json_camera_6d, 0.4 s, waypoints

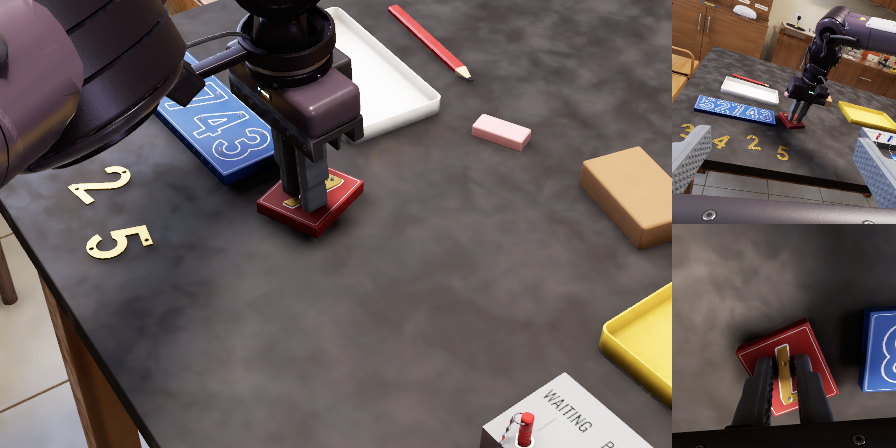R -26 -31 832, 6 71 70, -60 -53 60, 16. L -458 -115 621, 90 -15 40, 43 40 -81, 110. Camera 561, -1 -74 -67
{"right": {"position": [-0.026, -0.031, 0.832], "rotation": [-0.799, 0.455, -0.392, -0.597, -0.535, 0.598], "gripper": 0.016}, "left": {"position": [-0.458, -0.115, 0.621], "rotation": [0.039, -0.902, -0.429, 0.429, 0.403, -0.809], "gripper": 0.110}}

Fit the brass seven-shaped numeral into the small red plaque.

{"right": {"position": [-0.026, -0.036, 0.826], "rotation": [-0.799, 0.458, -0.389, -0.598, -0.534, 0.598], "gripper": 0.022}, "left": {"position": [-0.458, -0.115, 0.620], "rotation": [0.039, -0.902, -0.430, 0.429, 0.404, -0.808], "gripper": 0.110}}
